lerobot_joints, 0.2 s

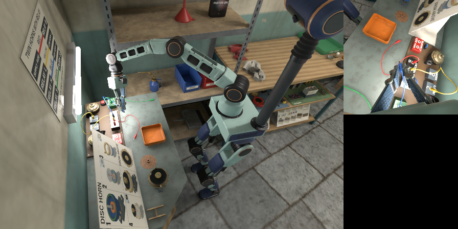R joints 38 62 20 54 9 77 18, 613 -188 123, 2 48 -88, 73 59 34, 11. Torso joints 389. Base. Camera 532 658 1017, -17 -63 -76, -98 22 4
{"j1.pos": 37.9, "j2.pos": 62.4, "j3.pos": 19.8, "j4.pos": 54.4, "j5.pos": 8.6, "j6.pos": 77.2, "j7.pos": 17.9, "grip.pos": 8, "t1.pos": 389.1, "forward.pos": 0.0, "left.pos": 0.0, "turn_left.pos": 0.0}

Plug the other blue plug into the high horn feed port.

{"j1.pos": 41.1, "j2.pos": 60.2, "j3.pos": 25.0, "j4.pos": 58.0, "j5.pos": 8.8, "j6.pos": 71.3, "j7.pos": 2.7, "grip.pos": 0, "t1.pos": 389.1, "forward.pos": 0.0, "left.pos": 0.0, "turn_left.pos": 0.0}
